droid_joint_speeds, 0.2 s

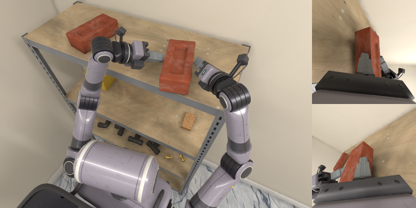R joints 122 19 -38 66 78 -83 -129, 481 -93 1580, 71 67 -23, 44 -67 -60, 0. L joints 131 9 -41 56 77 -94 -103, 450 42 1574, 69 -58 -44, -3 -63 78, 0. Torso joints 422. Camera -19 -184 2004, 52 27 -81, 45 -89 -1

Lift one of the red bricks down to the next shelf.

[0.13, 0.06, 0.04, 0.45, -0.03, -0.18, 0.57, 1.00, 0.02, 0.12, 0.25, 0.20, 0.27, -0.18, -0.02, 1.00, -0.002]
